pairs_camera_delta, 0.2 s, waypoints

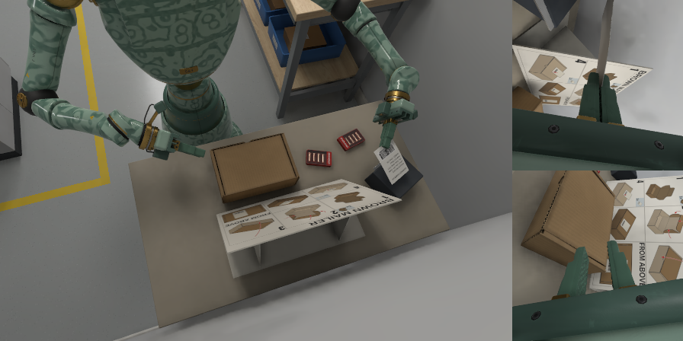R -158 -49 859, 86 27 43, 44 4 -90, 24. L 371 -76 899, -31 94 -15, 30 -6 -95, 0. Base. Camera 946, 6 -36 -93

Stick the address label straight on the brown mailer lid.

R: position x=+9 y=+11 z=+1 rotation rx=+7.8 ry=-0.5 rz=+4.5 grip=-2 | L: position x=-56 y=-2 z=-2 rotation rx=-0.8 ry=+1.3 rz=+3.0 grip=-1 | base forward=+0 left=+0 turn_left=+0.0
